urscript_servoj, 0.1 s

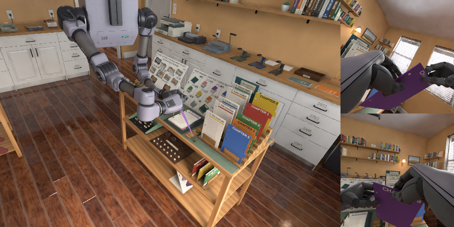R joints 49 -16 47 72 -88 -52, 559 137 350, -42 68 -60, 32 73 60, 0, tips 15 42 124, 21 53 125, 5 52 125, -12 43 56, -28 40 51. L joints -15 -4 95 -142 -28 -161, 501 188 309, 97 -23 -12, -26 -84 -48, 17, tips 15 -31 124, 22 -63 125, 5 -63 125, -11 -40 66, -27 -38 60. Torso joints 628. Base. Camera 1238 -385 867, -67 48 -56, 53 84 8
servoj([0.8487, -0.2786, 0.8155, 1.2632, -1.5417, -0.9019]) # right
rq_move(255) # right
set_thumb([0.015, 0.042, 0.124]) # right
set_index([0.021, 0.053, 0.125]) # right
set_middle([0.005, 0.052, 0.125]) # right
set_ring([-0.012, 0.043, 0.056]) # right
set_little([-0.028, 0.040, 0.051]) # right
servoj([-0.2647, -0.0692, 1.6646, -2.4729, -0.4886, -2.8014]) # left
rq_move(210) # left
set_thumb([0.015, -0.031, 0.124]) # left
set_index([0.022, -0.063, 0.125]) # left
set_middle([0.005, -0.063, 0.125]) # left
set_ring([-0.011, -0.040, 0.066]) # left
set_little([-0.027, -0.038, 0.060]) # left
set_torso([0.628])
set_base([0.000, 0.000, 0.0000])

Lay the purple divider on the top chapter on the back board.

servoj([0.8500, -0.2782, 0.8137, 1.2644, -1.5417, -0.9027]) # right
set_thumb([0.018, 0.067, 0.113]) # right
set_index([0.020, 0.039, 0.119]) # right
set_middle([0.005, 0.042, 0.120]) # right
set_little([-0.027, 0.040, 0.051]) # right
servoj([-0.2632, -0.0706, 1.6638, -2.4720, -0.4880, -2.8041]) # left
rq_move(233) # left
set_thumb([0.015, -0.036, 0.124]) # left
set_index([0.022, -0.058, 0.125]) # left
set_middle([0.005, -0.058, 0.125]) # left
set_ring([-0.012, -0.040, 0.066]) # left
set_little([-0.027, -0.038, 0.059]) # left
set_base([0.000, 0.000, -0.0003])
